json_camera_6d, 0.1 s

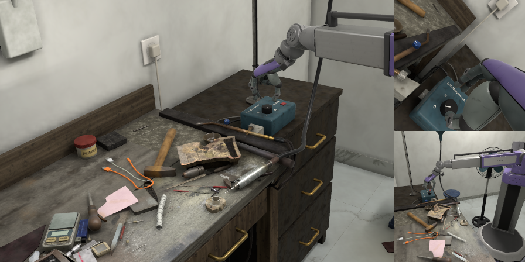R 214 -109 1443, 11 85 52, -85 -18 49, 45, tips 15 17 122, 24 77 123, 7 78 123, -9 31 79, -18 32 70. Camera 669, -7 -88 -46
{"arm": {"position": [0.214, -0.109, 1.443], "rotation": [-0.506, 0.499, -0.703, -0.855, -0.183, 0.486], "gripper": 0.045, "thumb": [0.015, 0.017, 0.122], "index": [0.024, 0.077, 0.123], "middle": [0.007, 0.078, 0.123], "ring": [-0.009, 0.031, 0.079], "little": [-0.018, 0.032, 0.070]}}

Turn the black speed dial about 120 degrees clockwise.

{"arm": {"position": [0.221, -0.116, 1.458], "rotation": [-0.521, 0.498, -0.693, -0.846, -0.195, 0.495], "gripper": 0.046, "thumb": [0.015, 0.017, 0.122], "index": [0.024, 0.077, 0.123], "middle": [0.007, 0.078, 0.123], "ring": [-0.009, 0.031, 0.077], "little": [-0.018, 0.032, 0.070]}}
